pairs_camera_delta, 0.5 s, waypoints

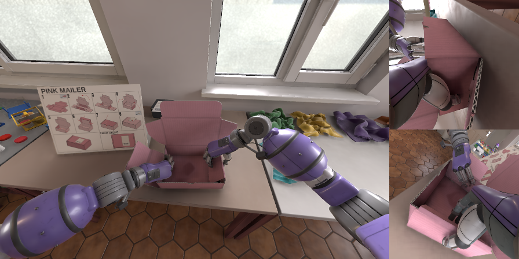R 81 138 517, -4 72 69, -100 -5 0, 33, tips 15 13 125, 21 61 126, 4 63 127, -12 60 122. L -120 138 541, 0 -18 98, -100 0 0, 0, tips 14 -37 124, 20 -49 125, 4 -49 125, -13 -49 122. Base. Head 0 43. Camera 1307, 0 -73 -68

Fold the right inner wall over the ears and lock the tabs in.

R: position x=+11 y=+4 z=+3 rotation rx=-0.8 ry=+1.0 rz=-0.7 grip=+11 thumb thumb_x=+0 thumb_y=-6 thumb_z=-1 index index_x=+0 index_y=+9 index_z=-1 middle middle_x=+0 middle_y=+8 middle_z=-1 ring ring_x=+0 ring_y=+10 ring_z=-1 | L: position x=-2 y=+1 z=+4 rotation rx=+0.1 ry=+0.0 rz=+0.0 thumb thumb_x=+4 thumb_y=-32 thumb_z=-15 index index_x=-1 index_y=+19 index_z=-9 middle middle_x=+0 middle_y=+9 middle_z=-5 ring ring_x=+1 ring_y=+5 ring_z=-3 | base forward=+0 left=+0 turn_left=+0.0
